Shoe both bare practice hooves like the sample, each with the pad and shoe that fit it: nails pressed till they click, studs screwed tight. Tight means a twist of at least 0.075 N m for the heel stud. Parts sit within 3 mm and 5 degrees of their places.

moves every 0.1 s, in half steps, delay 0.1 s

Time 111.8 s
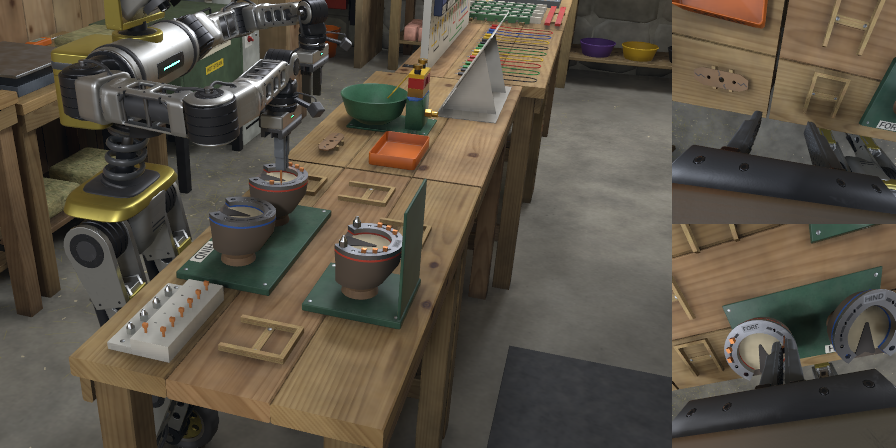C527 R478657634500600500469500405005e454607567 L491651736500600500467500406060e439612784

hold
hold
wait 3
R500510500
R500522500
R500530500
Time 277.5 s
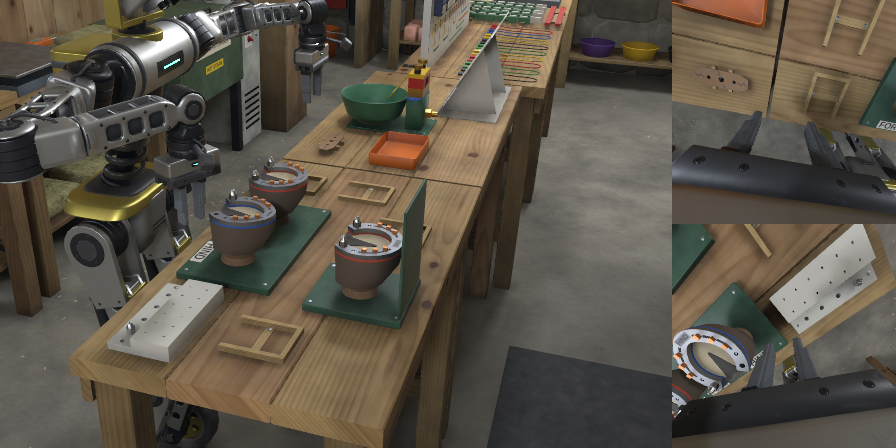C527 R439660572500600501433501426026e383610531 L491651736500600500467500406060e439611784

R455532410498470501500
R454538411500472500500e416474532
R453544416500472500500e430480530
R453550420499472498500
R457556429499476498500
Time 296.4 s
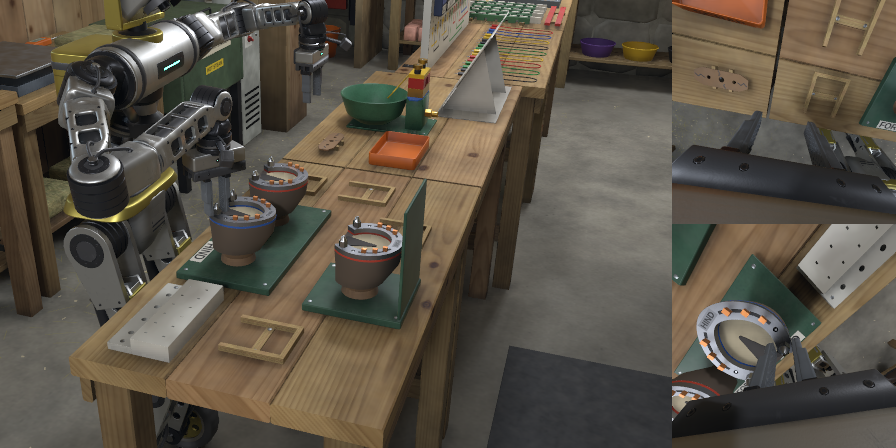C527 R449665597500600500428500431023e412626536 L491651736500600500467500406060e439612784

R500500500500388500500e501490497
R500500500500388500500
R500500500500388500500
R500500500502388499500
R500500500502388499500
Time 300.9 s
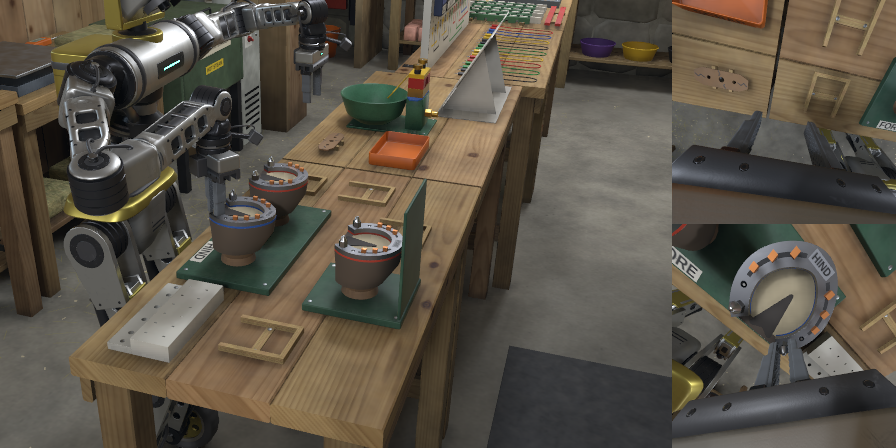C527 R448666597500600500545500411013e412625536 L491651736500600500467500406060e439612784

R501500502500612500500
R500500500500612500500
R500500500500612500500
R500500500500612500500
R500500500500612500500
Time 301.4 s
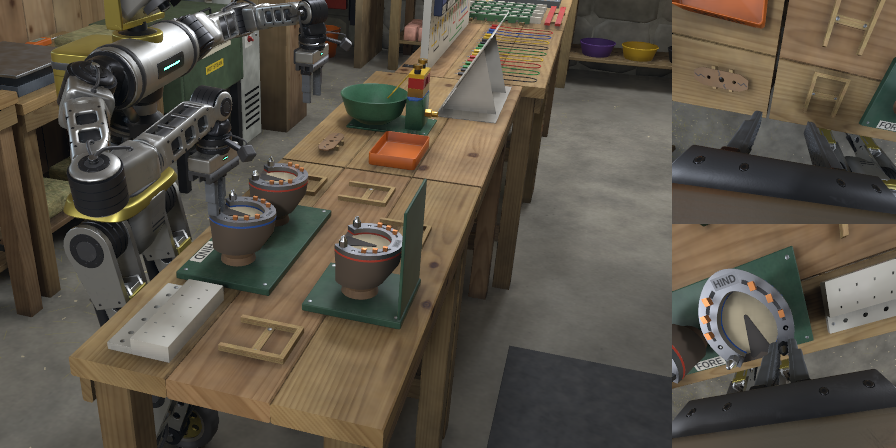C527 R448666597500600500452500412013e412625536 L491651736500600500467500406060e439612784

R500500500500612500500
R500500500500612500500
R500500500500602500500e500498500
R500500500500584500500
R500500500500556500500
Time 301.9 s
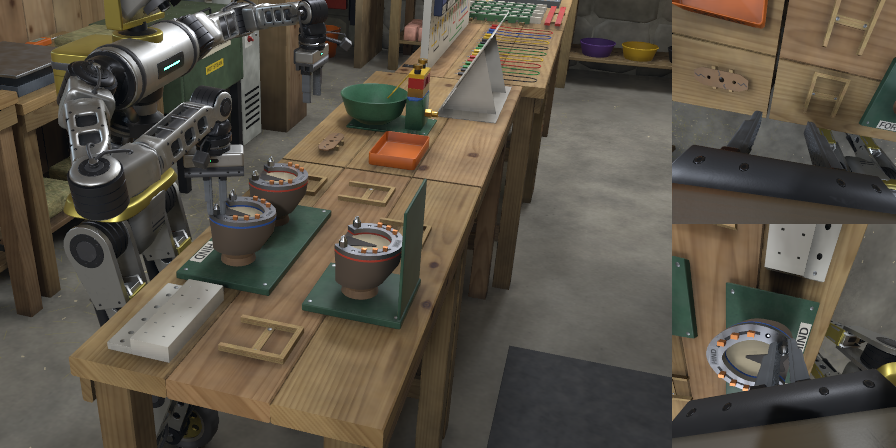C527 R449666597500600500400500505013e412626536 L491651736500600500466500406060e439612784

R500500500500524500500
R500500500500506500500
hold
hold
R500500500500500500510
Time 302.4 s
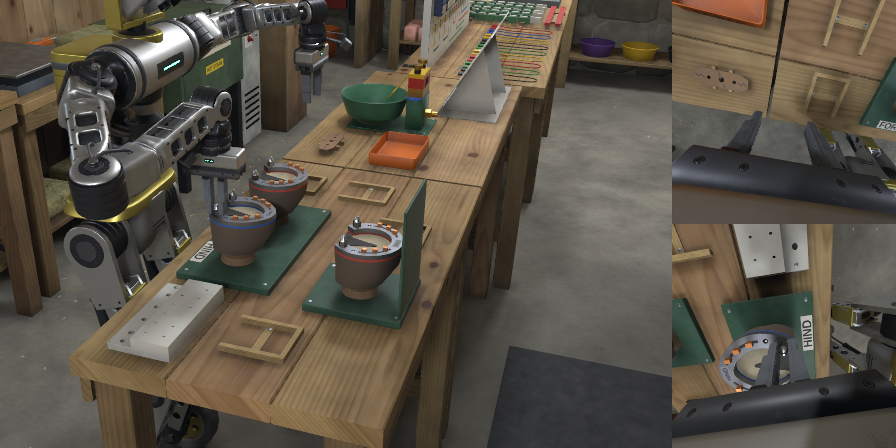C527 R449666597500600500403500523013e412626536 L491651736500600500466500406060e439612784

hold
hold
hold
R500500500500480500500
R500500500500448500500
R500500500500420500500
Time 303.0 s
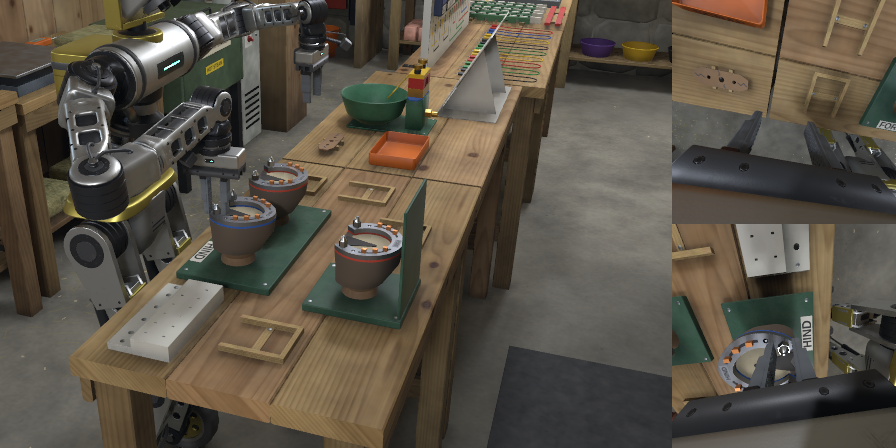C527 R449666597500600500401500511023e412626536 L491651736500600500467500406060e439612784

R500500500500402500500
R500500500500394500500
R500500500500390500500
R500500500500388500500
R500500500500388500500e501488497
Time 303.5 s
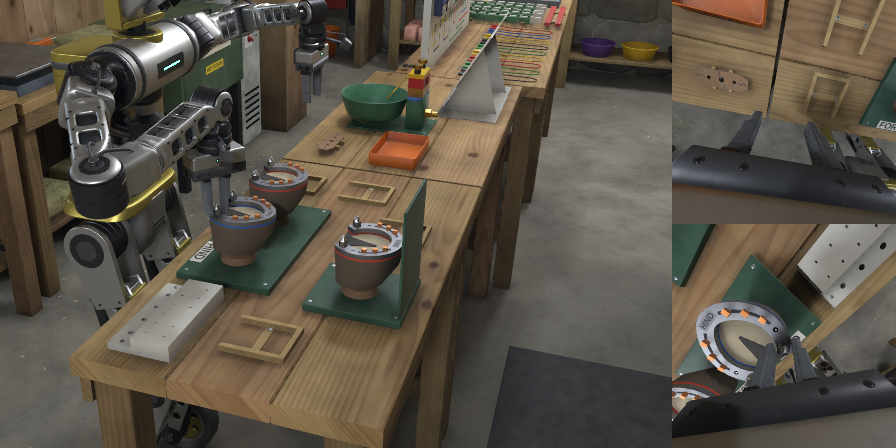C527 R449666597500600500427500432023e412626536 L491651736500600500467500406060e439612784

R500500500500390500500
R500500500500390500500
R500500500502390499500
R500500500502388499500
R500500500500388500500
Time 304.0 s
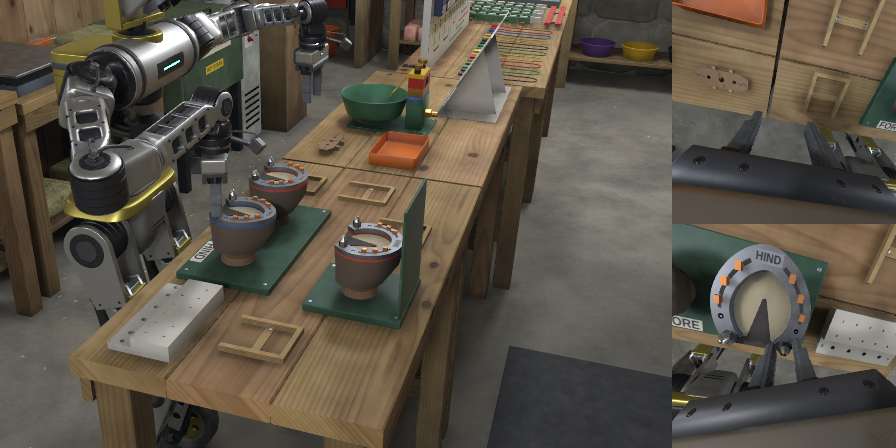C527 R449666597500600500534500406023e412624536 L491651736500600500466500406060e439612784

R500500500500390500500
R500500500500390500500
R500500500500390500500
R500500500500388500500
R500500500500388500500
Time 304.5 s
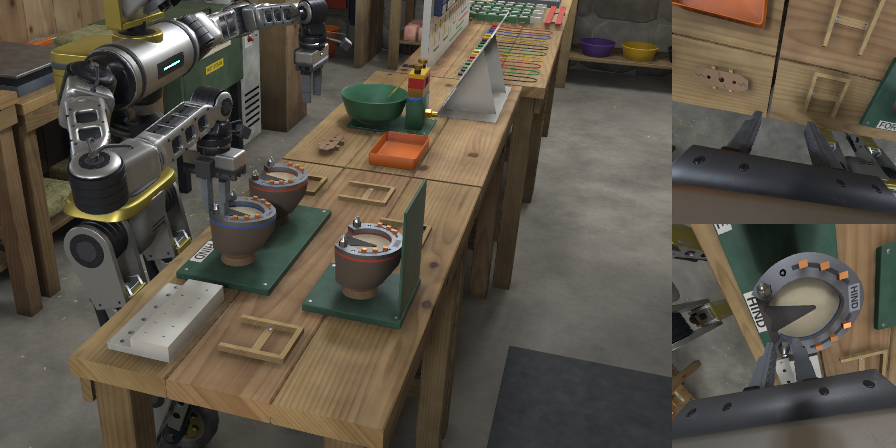C527 R449666597500600500599500484023e413624536 L491651736500600500466500406060e439612784

R500500500500390500500e498492496
R500500500500390500500
R499500498500388500500
R500500500500388500500
R500500500500390500500
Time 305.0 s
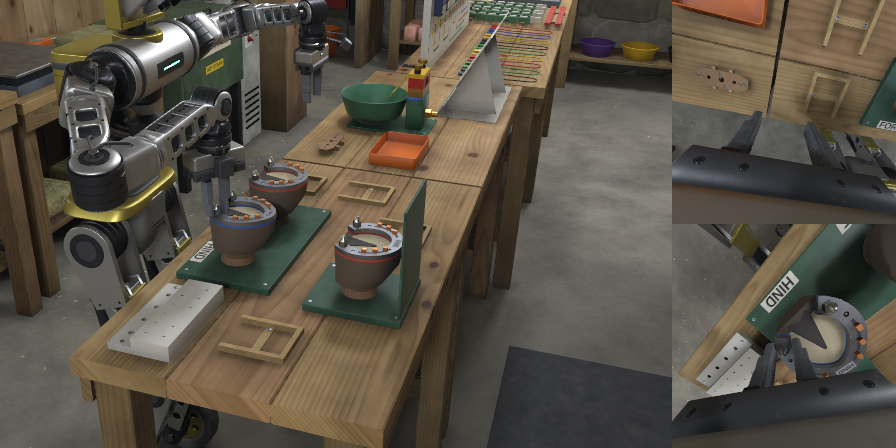C527 R449666597500600500562500579023e412623536 L491651736500600500466500406060e439612784

R500500500500390500500
R500500500500400500500
R500500500500418500500
R500500500500444500500
R500500500500474500500e503490501
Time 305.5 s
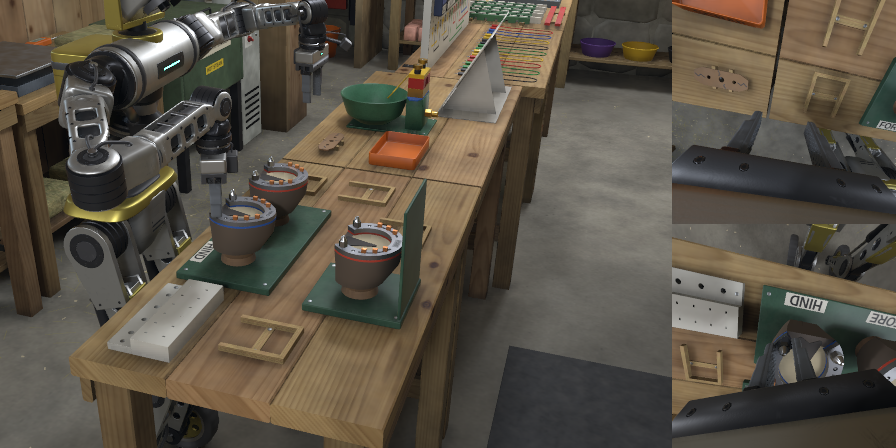C527 R449666597500600500482500598023e412622535 L491651736500600500466500406060e439612784

R500500500500494500477
hold
hold
hold
R500500500500520500500
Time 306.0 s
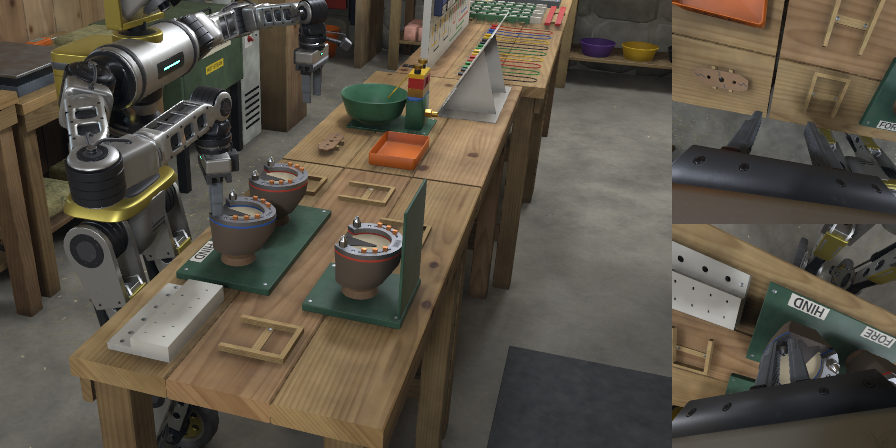C527 R449666597500600500470500596013e412621535 L491651736500600500467500406060e439612784

R500500500500552500500
R500500500501580502500
R500500500501600502500
R500500500500608500500
R500500500500612500500
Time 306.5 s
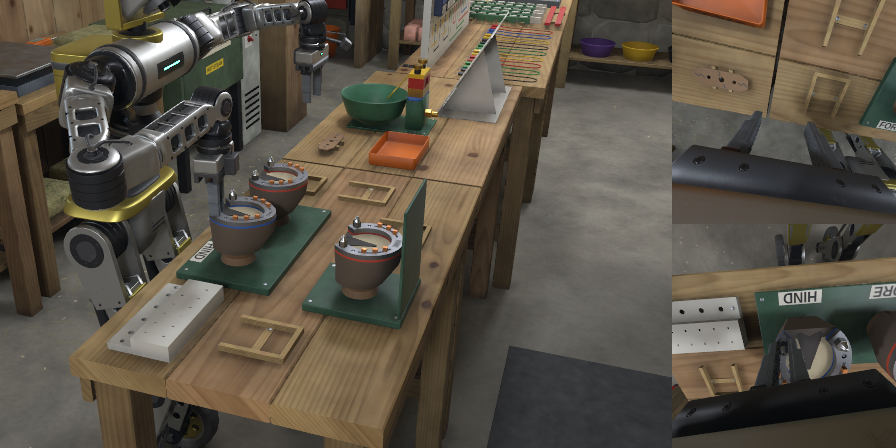C527 R449666597500600500536500593013e412622535 L491651736500600500466500406060e439612784

R500500500500612500500
R500500500500612500500
R500500500500612500500
R500500500500612500500
R500500500500612500500e500498500
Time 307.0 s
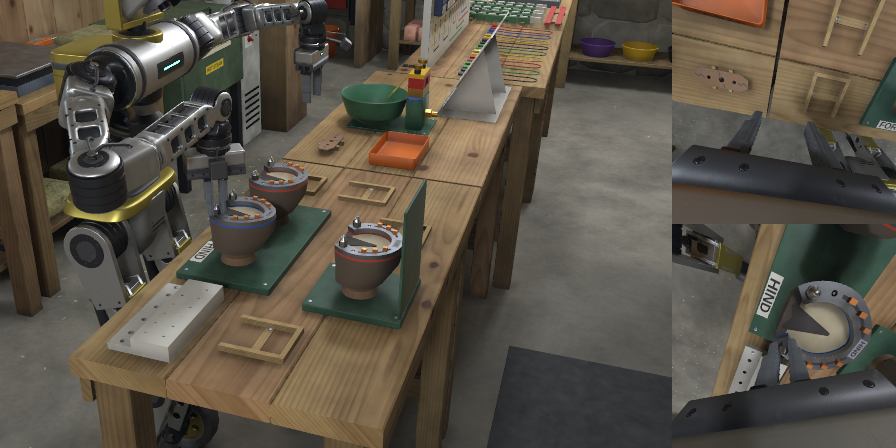C527 R449666597500600500599500513013e412624536 L491651736500600500466500406060e439612784

R500500500500612500500
R500500500500612500500
R500500500500612500500
R500500500500612500500
R500500500500612500500
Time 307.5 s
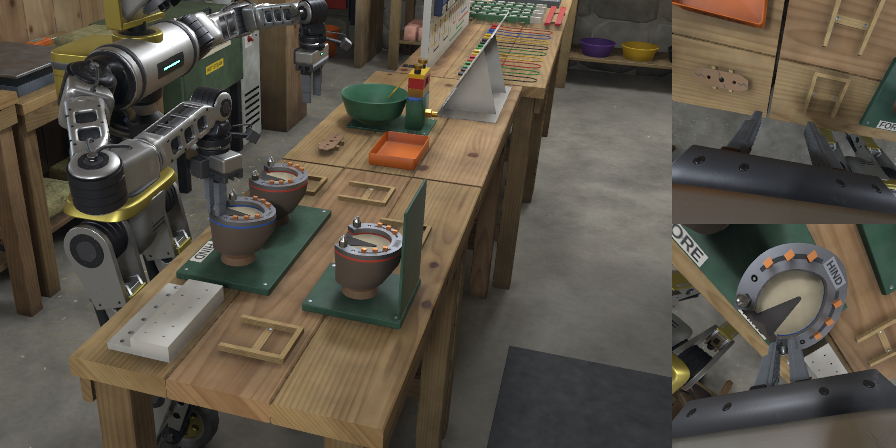C527 R448666597500600500559500419013e412625536 L491651736500600500466500406060e439612784

R500500500500612500500
R500500500500612500500e500500500
R500500500500612500500
R500500500500612500500
R500500500500612500500
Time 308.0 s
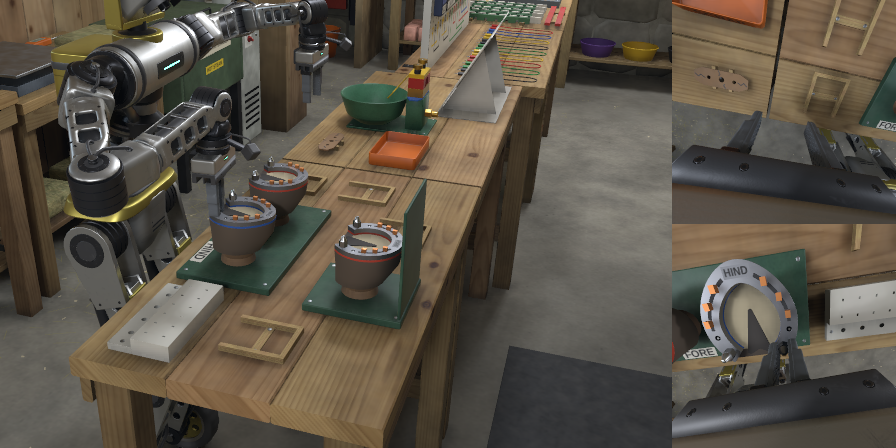C527 R448666597500600500467500406013e412625536 L491651736500600500466500406060e439612784

R500500500500612500500
R500500500500602500500
R500500500500584500500e500498500
R502500499500556500500
R502500499500526500500
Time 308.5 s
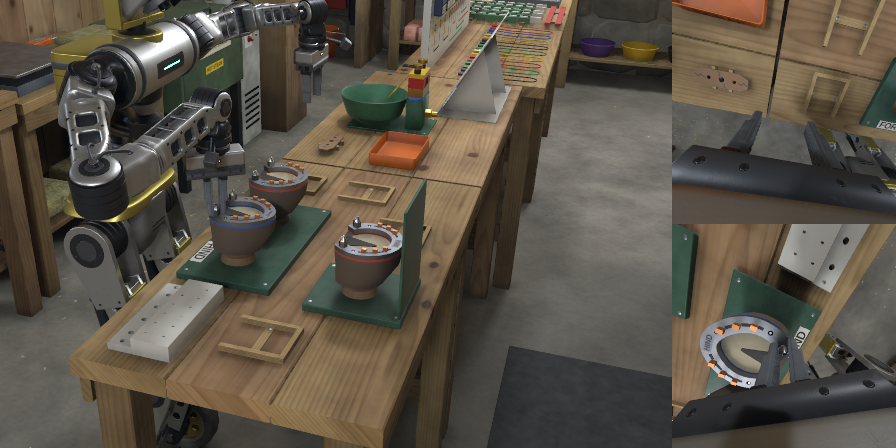C527 R448666597500600500404500473013e412626536 L491651736500600500467500406060e439612784

hold
hold
R502500499500502500512
hold
hold
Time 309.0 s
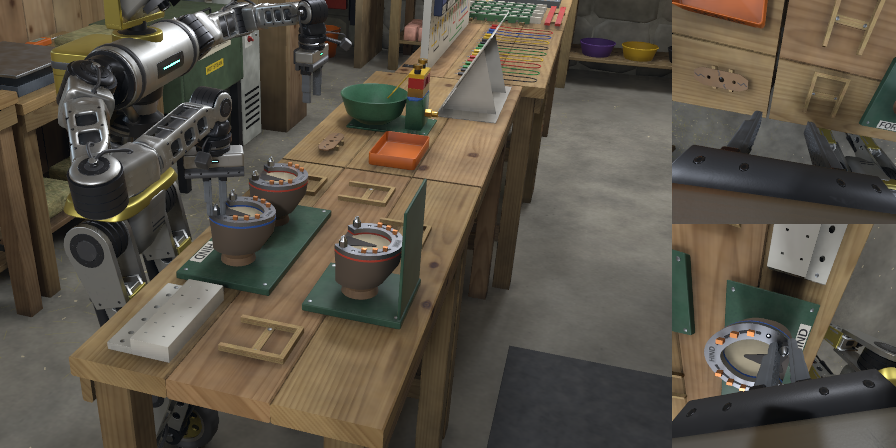C527 R449666597500600500401500484026e412626536 L491651736500600500466500406060e439612784

hold
R498498501
R498488501
R500476500500500500540
R500458496500500500540e507472495
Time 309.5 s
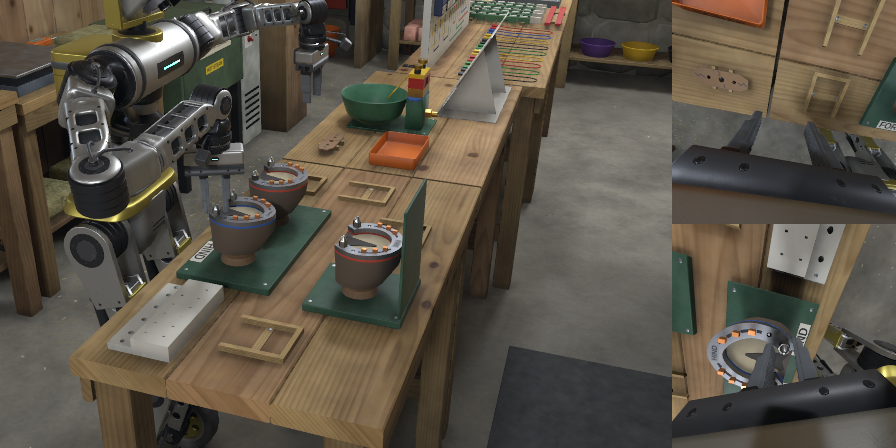C527 R448664597500600500401500485026e412626536 L491651736500600500467500406060e439612784

R500446485500500500540e495456487
R497446458e464454481
R493450433
R491460417
R493472412
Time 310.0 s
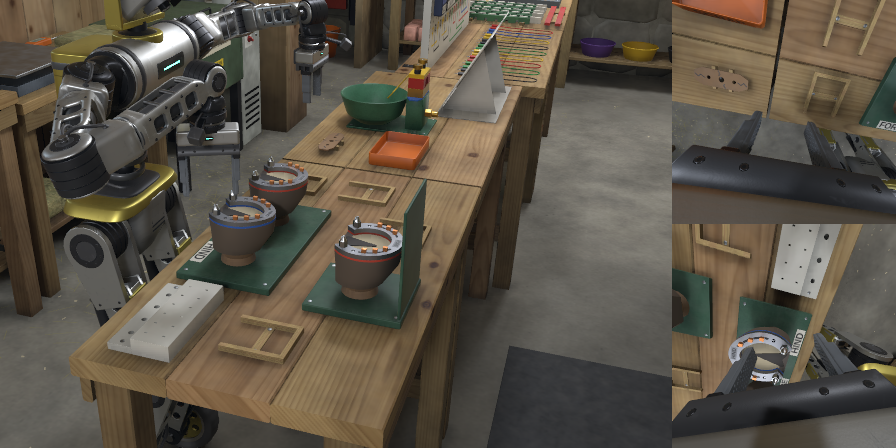C527 R447649583500600500401500485080e401614532 L491651736500600500466500406060e439612784

R494482420
R493488433
R495492448
R497496458
R499498468
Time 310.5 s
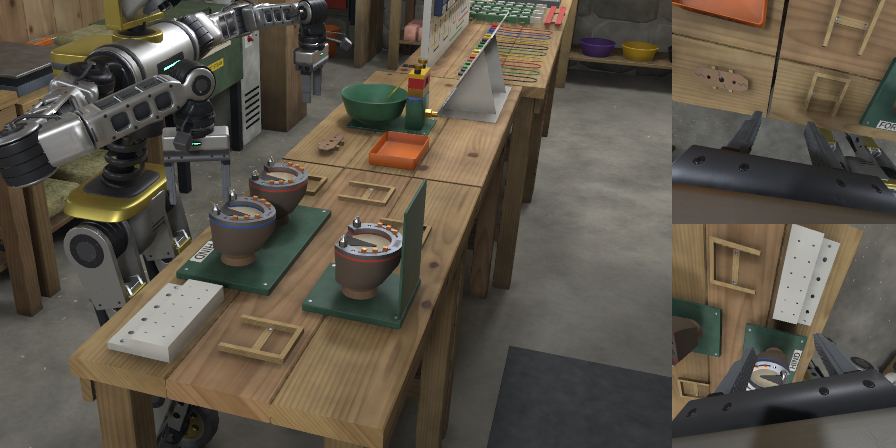C527 R446646567500600500401500485080e387611531 L491651736500600500467500406060e439612784

R499498477
R498498486
R499500492
hold
R500500500
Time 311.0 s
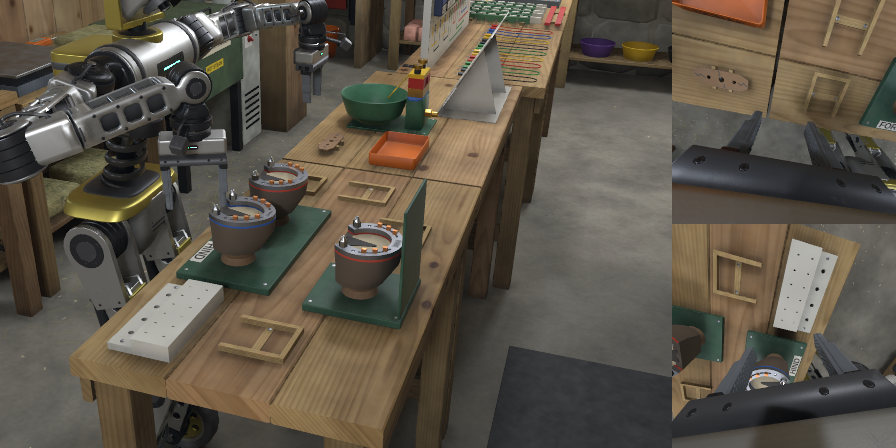C527 R445646562500600500401500485080e383610531 L491651736500600500467500406060e439612784

hold
hold
hold
hold
hold
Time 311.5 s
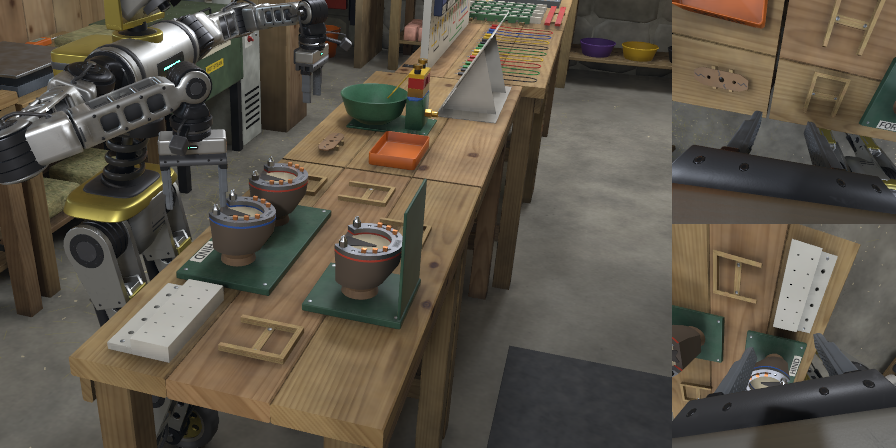C527 R445646562500600500401500485080e383610531 L491651736500600500467500406060e439612784

hold
hold
hold
hold
hold
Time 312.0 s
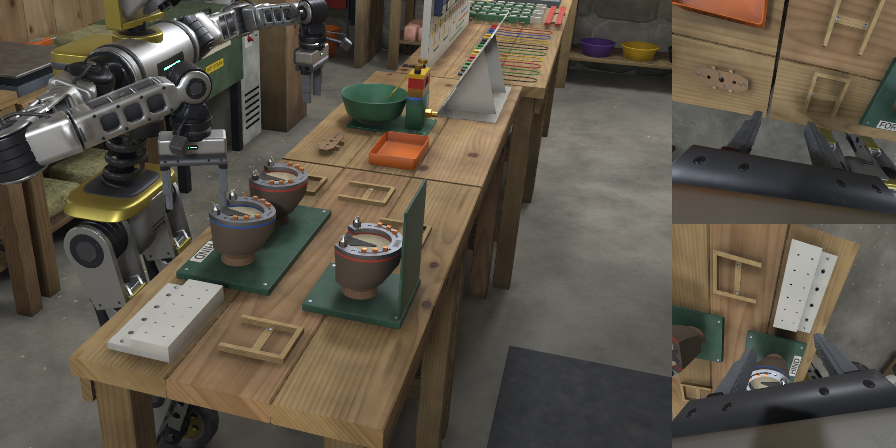C527 R445646562500600500401500485080e383610531 L491651736500600500467500406060e439612784

done
